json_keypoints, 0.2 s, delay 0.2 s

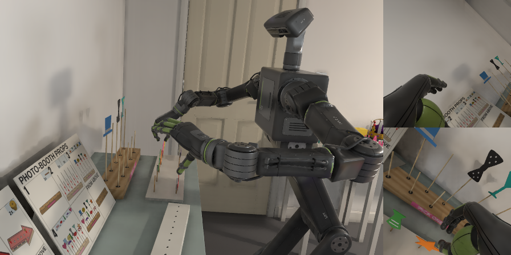R 487 -235 942, 5 0 -100, 100 -5 5, 18, tips 15 30 124, 24 63 125, 6 63 125, -10 40 66, -21 40 59. L 446 423 1107, 55 -56 -62, -43 44 -79, 96, tips 15 12 123, 21 -106 124, 4 -106 125, -13 -107 122, -28 -104 102. Base. Camera 452 1234 1371, -6 -97 -24, -100 5 8
{"right": {"points": [480.7, -234.7, 1061.4, 468.4, -234.1, 940.6, 505.8, -235.8, 942.6], "thumb": [15.1, 30.5, 124.1], "index": [24.1, 62.9, 125.2], "middle": [6.5, 63.1, 125.2], "ring": [-9.8, 40.0, 66.0], "little": [-21.1, 39.6, 59.4]}, "left": {"points": [379.9, 490.5, 1180.9, 420.5, 448.3, 1061.2, 470.9, 397.5, 1152.5], "thumb": [15.0, 12.0, 123.1], "index": [21.1, -105.7, 124.2], "middle": [4.0, -106.2, 125.3], "ring": [-12.5, -106.9, 121.5], "little": [-28.1, -104.4, 102.2]}, "base": [0.0, 0.0, 0.000]}

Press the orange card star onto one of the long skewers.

{"right": {"points": [479.3, -234.3, 1055.2, 466.9, -234.4, 934.4, 504.6, -235.9, 936.4], "thumb": [15.1, 30.6, 124.1], "index": [24.2, 63.7, 125.3], "middle": [6.5, 63.9, 125.2], "ring": [-9.8, 39.9, 65.9], "little": [-20.8, 39.6, 59.5]}, "left": {"points": [379.9, 490.5, 1181.1, 420.6, 448.5, 1061.3, 471.0, 397.5, 1152.5]}, "base": [0.0, -0.1, -0.001]}
